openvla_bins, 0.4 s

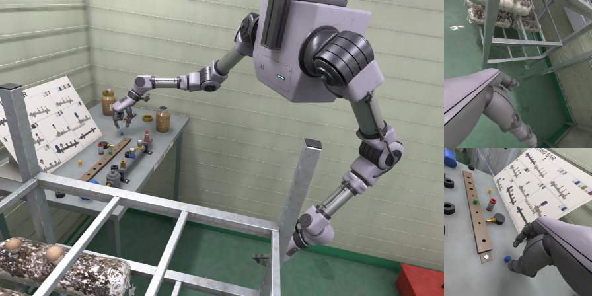R -480 -111 1343, -15 89 43, -83 13 -54, 16, tips 15 25 125, 22 68 126, 5 43 74, -11 40 66, -27 38 59. L 152 355 1043, -62 -1 79, 42 -85 32, 96, tips 15 12 123, 26 -105 124, 5 -106 125, -16 -106 122, -40 -102 103. Base. Camera 1546, 13 -87 -48

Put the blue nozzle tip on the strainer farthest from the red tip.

125 133 132 128 131 131 41 128 128 128 128 128 128 128 128 128 128 128 128 128 128 128 128 128 128 128 128 128 255 128 128 128 128 128 128 128 128 128 128 128 128 128 128 128 128 128 128
